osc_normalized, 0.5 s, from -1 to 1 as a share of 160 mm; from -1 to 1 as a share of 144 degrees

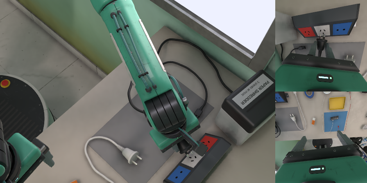R 679 -88 302, 0 0 -100, 0 -100 0, 110. L 835 234 62, 23 17 -96, -37 -90 -25, 29. Camera 910 -79 886, -27 39 -88, 81 59 1

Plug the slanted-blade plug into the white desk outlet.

[-0.002, 0.003, 0.001, 0.000, 0.000, 0.000, -1.00, 0.036, 0.002, -0.038, 0.003, -0.002, 0.001, 1.00]
